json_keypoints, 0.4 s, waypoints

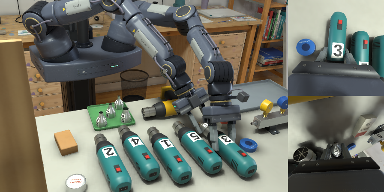R 683 142 30, 60 22 -77, 12 93 36, 35. L 786 129 29, 48 -18 -86, -13 -98 14, 55. Camera 1245 -460 574, -74 47 -48, 52 85 4
{"right": {"points": [612.0, 115.9, 122.7, 680.2, 117.0, 20.2, 686.7, 167.6, 39.6]}, "left": {"points": [728.8, 151.4, 132.0, 781.3, 92.7, 34.1, 791.1, 165.9, 23.7]}}

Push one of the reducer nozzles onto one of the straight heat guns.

{"right": {"points": [611.8, 115.8, 122.6, 679.1, 110.0, 17.5, 687.4, 174.5, 42.3]}, "left": {"points": [728.4, 151.4, 131.8, 780.0, 87.1, 34.6, 791.2, 171.1, 22.7]}}
